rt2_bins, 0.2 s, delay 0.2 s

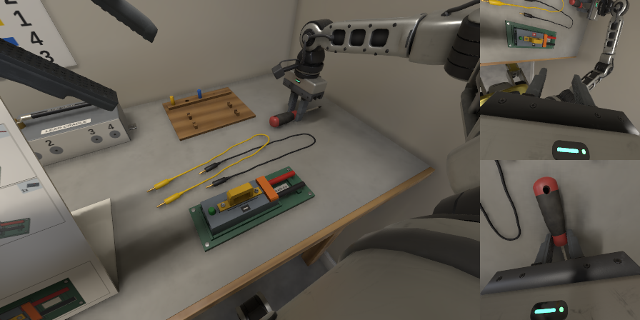R 476 -446 17, 0 7 -100, 100 0 0, 26. L 285 -40 316, -4 -70 -71, -4 -71 71, 50. Base. Head -30 47. Camera 109 -40 374, 59 -34 -73, -50 -86 0

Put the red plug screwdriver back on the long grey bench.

0 128 128 130 128 128 128 161 128 128 128 128 128 128 139 128 128 128 128 128
